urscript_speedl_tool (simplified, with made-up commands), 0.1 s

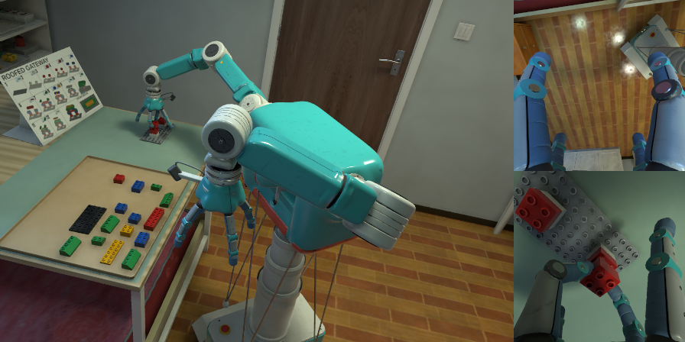R -331 870 1591, 1 100 1, -18 1 -98, 25, tips 0 -18 122, 80 0 121, 0 21 123, -75 0 122. L -4 522 566, 0 100 -1, -47 0 88, 126, tips 0 73 123, 73 0 123, 0 -73 123, -73 0 123. Base. Camera 1702, 8 55 83, 99 -14 0

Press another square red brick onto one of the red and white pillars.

right: speedl(in_tool([0.012, -0.001, 0.012, -0.08, -0.05, -0.04]), a=5)
right: rq_move(234)
right: set_thumb([0.000, 0.000, 0.000])
right: set_index([0.000, 0.000, 0.000])
right: set_middle([0.000, 0.000, 0.000])
right: set_ring([0.000, 0.000, 0.000])
left: speedl(in_tool([0.000, 0.000, 0.000, 0.00, 0.00, 0.00]), a=5)
left: rq_move(0)
left: set_thumb([0.000, 0.000, 0.000])
left: set_index([0.000, 0.000, 0.000])
left: set_middle([0.000, 0.000, 0.000])
left: set_ring([0.000, 0.000, 0.000])
set_base([0.000, 0.000, 0.00])
